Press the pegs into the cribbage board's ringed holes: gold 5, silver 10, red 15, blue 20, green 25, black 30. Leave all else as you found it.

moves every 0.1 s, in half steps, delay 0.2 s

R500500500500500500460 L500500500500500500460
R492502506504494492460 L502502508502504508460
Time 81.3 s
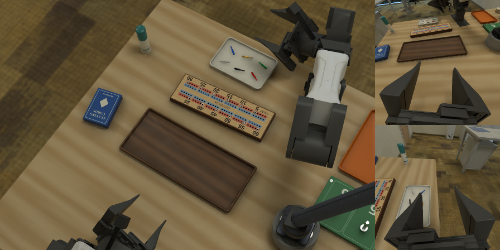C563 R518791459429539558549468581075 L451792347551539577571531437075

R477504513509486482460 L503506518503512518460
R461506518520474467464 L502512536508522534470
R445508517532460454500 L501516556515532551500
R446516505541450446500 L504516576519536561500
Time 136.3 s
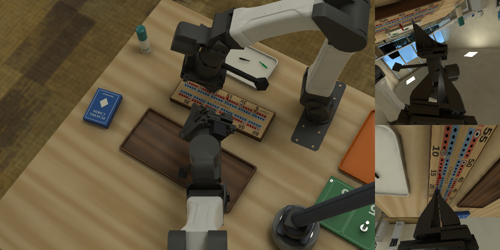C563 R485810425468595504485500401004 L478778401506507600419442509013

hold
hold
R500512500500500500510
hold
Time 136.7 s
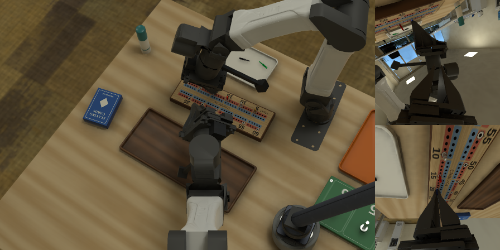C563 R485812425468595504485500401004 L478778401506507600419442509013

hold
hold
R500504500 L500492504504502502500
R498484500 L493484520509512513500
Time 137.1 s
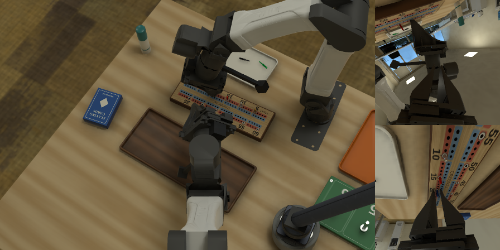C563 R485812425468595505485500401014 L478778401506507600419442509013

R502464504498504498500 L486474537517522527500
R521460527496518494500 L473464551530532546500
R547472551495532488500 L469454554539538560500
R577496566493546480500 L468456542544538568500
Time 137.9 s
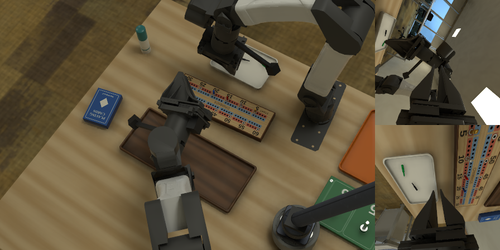C563 R504809440487599506448498415014 L469765413549483585477403494013

R574510510487536485500 L479504487532518546500
R544506500490522491500 L485506489519510527500
R518504497
L496502500502500502500
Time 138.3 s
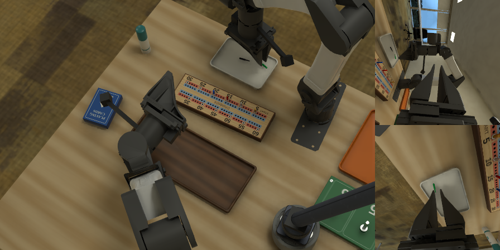C563 R518811444499600499428498431014 L465765411566484574507404473013

hold
R502504498
R502514500
R502524500
R502532500500500500500
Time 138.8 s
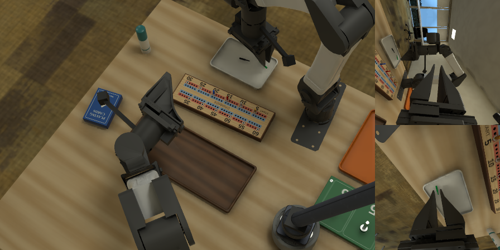C563 R519812444499600499427498432014 L464765411566484574508404472013

R504532500
R504522500
R502510498
hold
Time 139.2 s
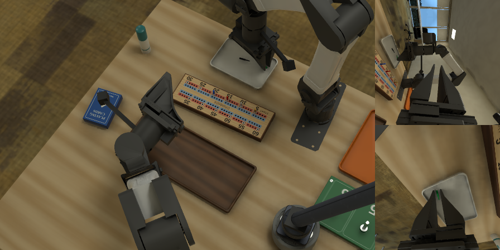C563 R519817444499600499427498432013 L464765411566484574508404472013

hold
R502506500500500498487
hold
hold
hold
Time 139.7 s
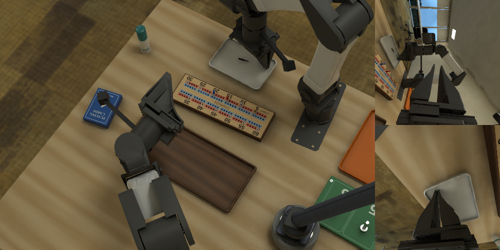C563 R519817444499600499427499432004 L464765411566484574508404472013

R500496500
R496476500500500502500
R478454495494494508500
R447440485481482519500
R423436474470474528500
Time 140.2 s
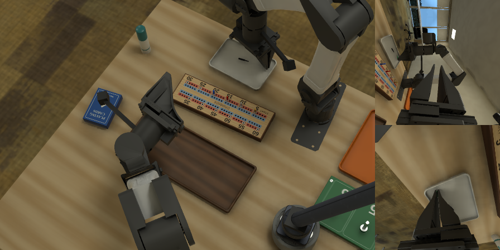C563 R519815444499600498427498432004 L464765411566484574508404472013

R416438462464472532500
R414436455462470532500
R414432451462472532500
R417428450462474534500
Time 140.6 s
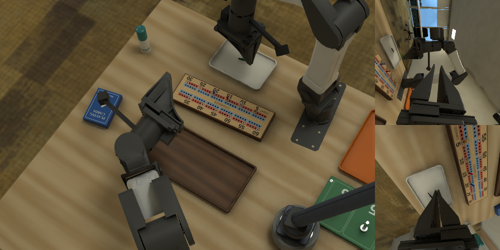C563 R504802438482595476443470424004 L464765411566484574508404472013

R423426448462474534500
R425422446462476534500
R429418444462478534500
R433416444462480534500
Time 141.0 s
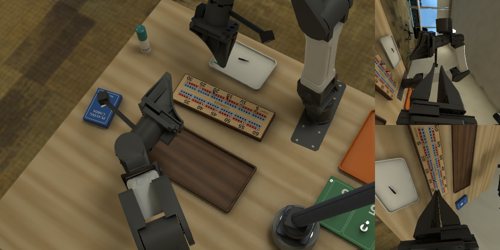C563 R488787428468580448467440427004 L464765411566484574508404472013

R437416447464482532500
R443430449471486526500
R454458452481492515500
R466482458
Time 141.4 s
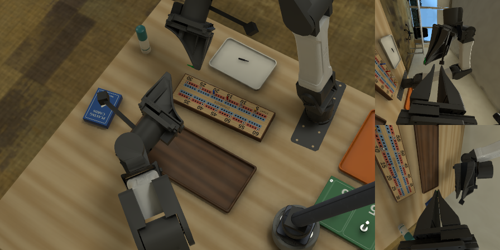C563 R474771417461556427492419442004 L464765411566484574508404472013

R474496467496498500500
R483500477
R493500486
hold
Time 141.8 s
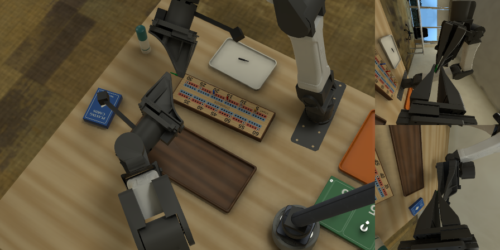C563 R468768410461550423497415447004 L464765411566484574508404472013

hold
hold
L500502502502500500487
hold
L498502500500500500500
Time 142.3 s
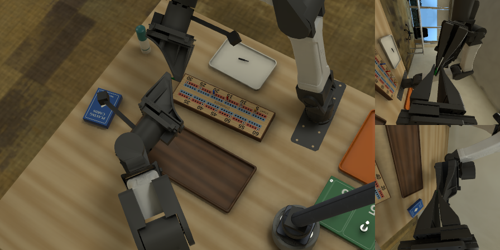C563 R467768409461550423497415447004 L464765411566484574508404472013

hold
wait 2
R500496498500500500513
hold
R500496498500500502500
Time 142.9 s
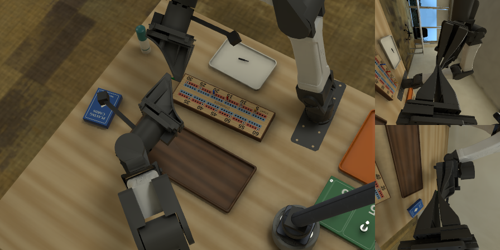C563 R467768409461550423497415447004 L464765411566483574508404472001

hold
R500498498500506506500 L500500500498494496500
R500498500501520512500 L500502498497480486500
R500500502505534520500 L498502496495466476500
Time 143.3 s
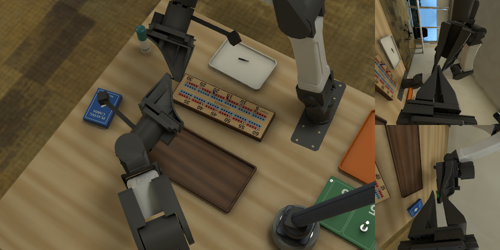C563 R467768409460550423497415447017 L464765411565483574508404472001

R500500504507544526500 L500498494496458468500
R498500502504550530500 L498494494498450464500
R498500498504552532500 L498494494498444462500
R500500496504554534500 L498496492496444462500
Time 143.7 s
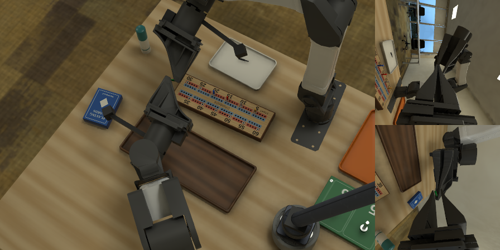C563 R467768409436544437496417445017 L464766411542477588497403476001

R500500498504554534500 L498496492498446462500
R500500498504548530500 L498498492498452466500
R498500500503540526500 L500500492498458470500
R500500502501530518500 L502498494497470480500
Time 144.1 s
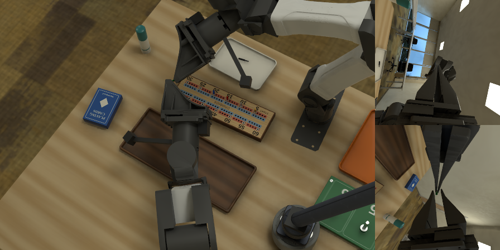C563 R467768409410528467495418444017 L464766410500474596481405474001

L502494498501486490500
hold
R500500500500500502500
hold
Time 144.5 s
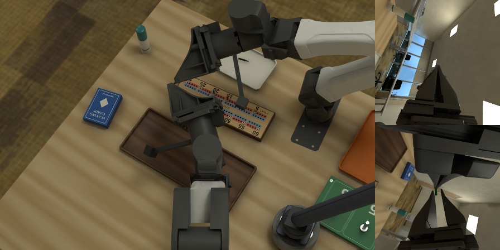C563 R467768409403519484494418444017 L464768409481477595474407473001

hold
R506504500500502500500
R510506503502502500500
L500490500
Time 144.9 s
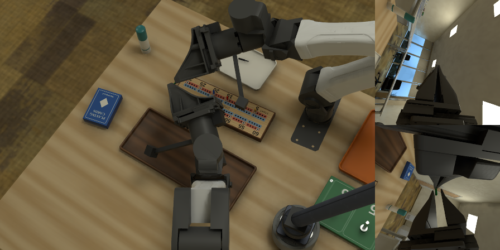C563 R467768409403518484494418444017 L464768409481477596474407473001

hold
R502504500500502498500
hold
hold
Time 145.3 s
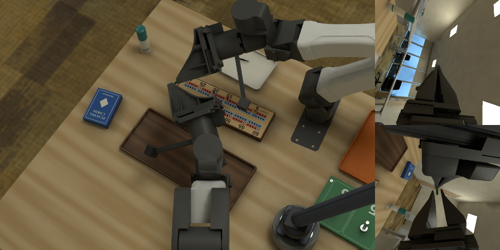C563 R468768409403518485494418443017 L464768409481477596474407473001

R500502500500500500484
hold
hold
hold
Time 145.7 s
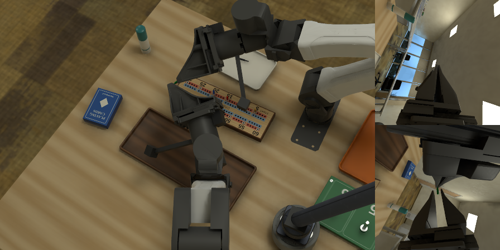C563 R468768410403518485493418443004 L464768409481478596474407473001

hold
hold
L500490500502500498511
hold
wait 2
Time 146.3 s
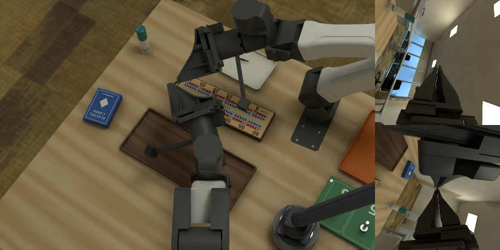C563 R468768410403518485493418443004 L464767409481478596474407473012

R501500510
R505494526
R500506538507500488500
R486534541520502471500
R482560535530500458500
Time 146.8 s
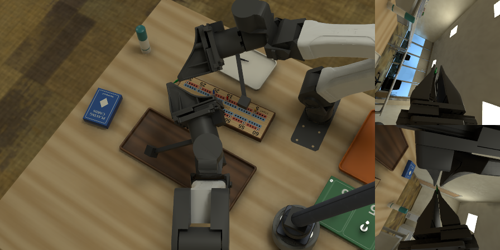C563 R468768413403519486492418443004 L464767409481478596474407473012

R488576533537498448500
R499578526539492446500
R507576520539486446500
R517570519539480446500
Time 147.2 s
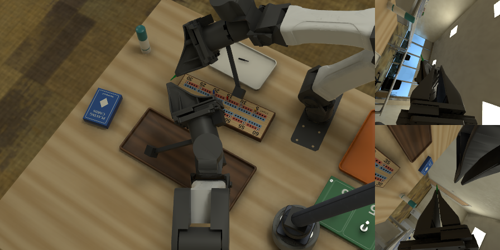C563 R466780420413550492471438427004 L464767409481478596474407473012

R525564517537476446500
R531554518537472446500
R535546520535468446500
R531538520530470454500
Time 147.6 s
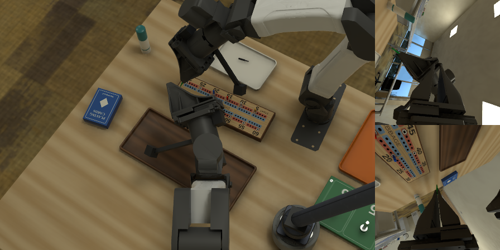C563 R469794423438579499466472410004 L464767409481478596474407473012

R525538519522476463500
R519538517513484477500
R511538517505492488500
R507530510
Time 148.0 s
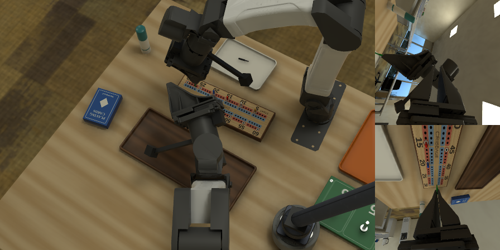C563 R475802427464593506478498402004 L464767409481478596474407473012

hold
hold
hold
R500506504
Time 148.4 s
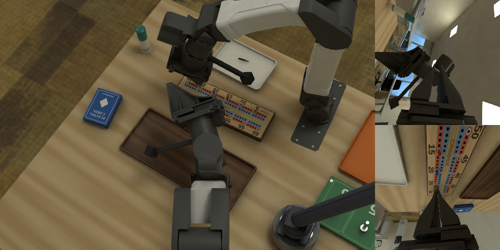C563 R477807429466594506481499402004 L464767409481478596474407473012

R500508506
R502514504
R502516500
R502512500
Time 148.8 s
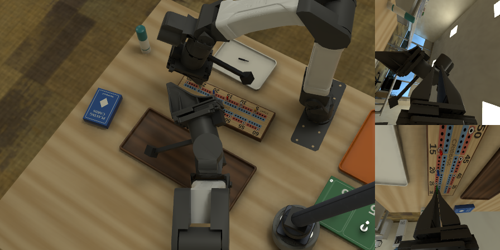C563 R476808430466594506481499402004 L464767409481478596474407473012

hold
hold
R502512500
R502520500
R502524500
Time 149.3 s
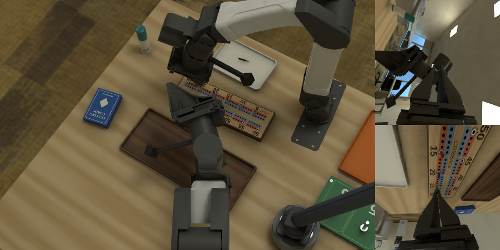C563 R477809430466594506481499402004 L464767409481478596474407473012

R502524502
hold
R502516500
hold
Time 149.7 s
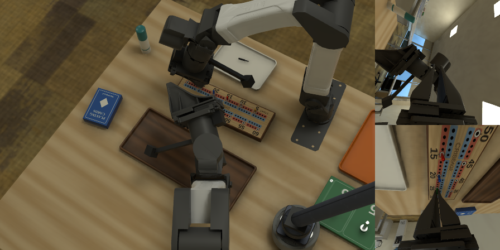C563 R477811430466594506481499402004 L464767409481478596474407473012

R502516502
R502516502500500498510
hold
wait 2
R504510500 L498492502502500498500
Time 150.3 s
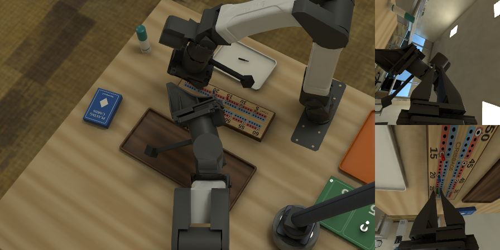C563 R476811430465594506481499402014 L464767409481478596474407473012

R504492500500500498500 L499500510503508484500
R506472506 L505510518502518466500
R519462527500504500500 L509522526499526446500
R535462550502508500500 L516532533496534430500
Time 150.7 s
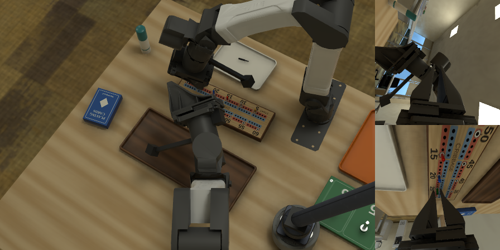C563 R477810430467594506481499402014 L464769411484479596463411474012

R557484565502512500500 L524536529494536422500
R571504568500512498500 L531534526490534417500
R581518562498514496500 L535530518486532417500
R583520554498514498500 L535526512482530415500
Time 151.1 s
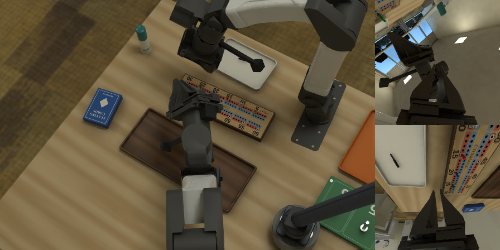C563 R487806442468594509473500404014 L469777416498488599419442492012

R570516540498512498500 L536522506478528415500
R551510527498508500500 L534516500476526417500
R529506516 L534510494472522416500
L533502490470520416500
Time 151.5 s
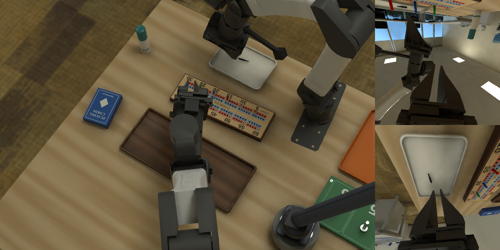C563 R501809451471595511465500406014 L476783418515499599401497515012

L529496485468518416500
R500500498500500500500 L525490481468516420500
L519488483471512434500
L513488487477508451500
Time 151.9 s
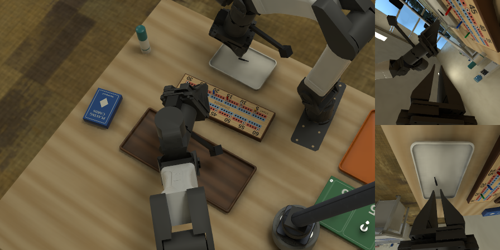C563 R503810451471595511465500406014 L482783415530508595419555521012

L506488492487504471500
hold
hold
L498494502500500500500
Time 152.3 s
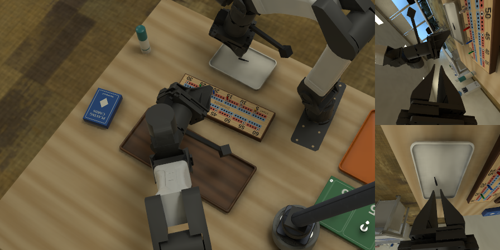C563 R503810451471595511465500406014 L484783413535511593435574516012

hold
hold
R500514500 L498494500
R500528500
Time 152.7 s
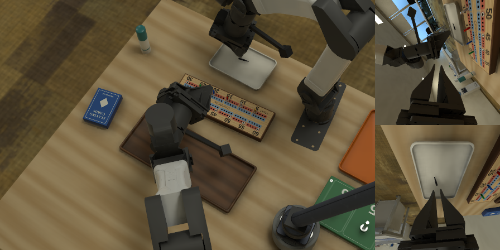C563 R503810451471595511465500406014 L484783413535511593435574516012

R500538498500500498500
R500536500
R502524500
hold
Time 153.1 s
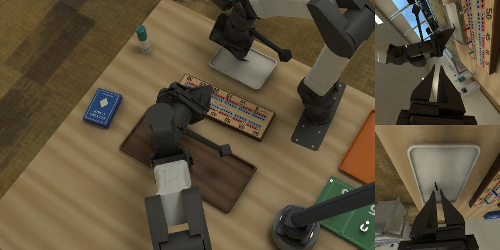C563 R503816452471595511465500406014 L484782413535511593435574516012

hold
R500508498500500500487
hold
hold
hold
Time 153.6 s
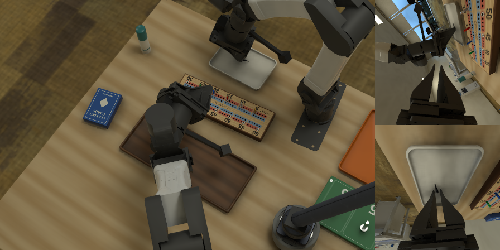C563 R502816452470595511465500406004 L484782413535511593435574516012

R504504496
R502486496
R496464492500502504500
R473446481503512522500
R450436463504522542500
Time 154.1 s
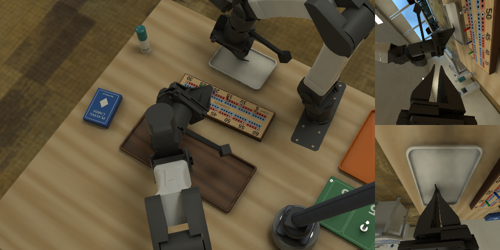C563 R503814451471595511464499407004 L484782413535511593435574516012

R437432447499526556500
R437432437495526562500
R444434429487522563500
R452432423483516565500
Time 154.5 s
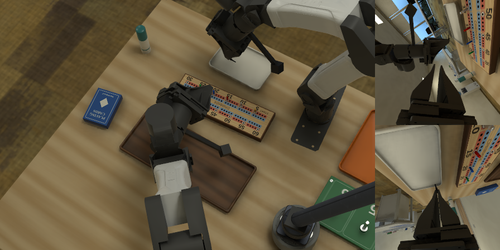C563 R491800442442580518452485414004 L484782413535511593435574516012

R464430422477510561500
R472430420475506557500
R479450435482502537500
R483472447491500520500
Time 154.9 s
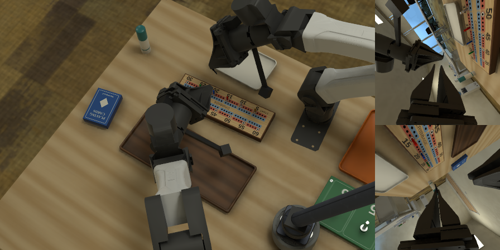C563 R483786427415551515458453422004 L484782413535511593435574516012

R486484457
R488488463498500504500
R493490478
hold
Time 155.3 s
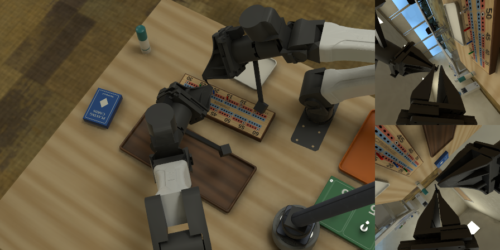C563 R480782417411544513462447425004 L484782413535511593435574516012

hold
hold
L498494500500500500487
hold
hold
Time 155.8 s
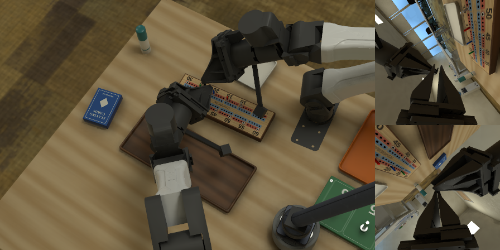C563 R480781416411544513462446425004 L484782413535511593435574516012

hold
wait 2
R498494500502502502513
hold
hold
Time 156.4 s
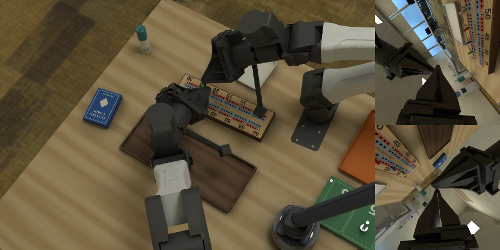C563 R480781416411544513462446425004 L484783413535512593435574515001

hold
R498498502496494494500 L498496500506506508500
R498502502489484481500 L494500500511514521500
R498502500482476471500 L490504501518522533500
